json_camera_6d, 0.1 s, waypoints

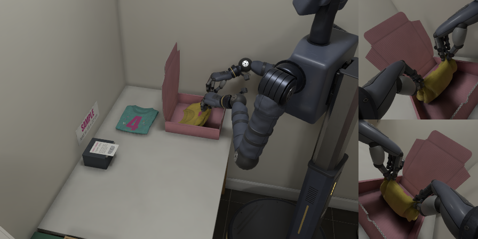R 169 -138 1943, -40 80 45, -90 -24 -37, 0, tips 14 39 124, 22 52 126, 3 55 126, -13 47 122, -28 49 109. L 140 -62 1849, -28 49 82, 73 67 -14, 0, tips 19 -41 124, 23 -54 127, 7 -50 125, -13 -47 122, -28 -49 109. Base. Camera 1264, 0 -77 -63
{"right": {"position": [0.169, -0.138, 1.943], "rotation": [0.193, 0.553, -0.810, -0.897, -0.236, -0.375], "gripper": 0.000, "thumb": [0.014, 0.039, 0.124], "index": [0.022, 0.052, 0.126], "middle": [0.003, 0.055, 0.126], "ring": [-0.013, 0.047, 0.122], "little": [-0.028, 0.049, 0.109]}, "left": {"position": [0.140, -0.062, 1.849], "rotation": [0.618, -0.562, 0.549, 0.733, 0.665, -0.144], "gripper": 0.000, "thumb": [0.019, -0.041, 0.124], "index": [0.023, -0.054, 0.127], "middle": [0.007, -0.050, 0.125], "ring": [-0.013, -0.047, 0.122], "little": [-0.028, -0.049, 0.109]}, "base": [0.000, 0.000, 0.000]}

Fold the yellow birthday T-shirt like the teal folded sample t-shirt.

{"right": {"position": [0.159, -0.148, 1.939], "rotation": [0.198, 0.552, -0.810, -0.897, -0.231, -0.377], "gripper": 0.000, "thumb": [0.021, 0.078, 0.100], "index": [0.018, 0.027, 0.113], "middle": [0.005, 0.042, 0.119], "ring": [-0.013, 0.047, 0.122], "little": [-0.028, 0.049, 0.109]}, "left": {"position": [0.130, -0.072, 1.844], "rotation": [0.617, -0.564, 0.549, 0.735, 0.661, -0.148], "gripper": 0.000, "thumb": [0.021, -0.079, 0.101], "index": [0.018, -0.026, 0.113], "middle": [0.005, -0.040, 0.119], "ring": [-0.013, -0.047, 0.122], "little": [-0.028, -0.049, 0.109]}, "base": [0.000, 0.000, 0.000]}
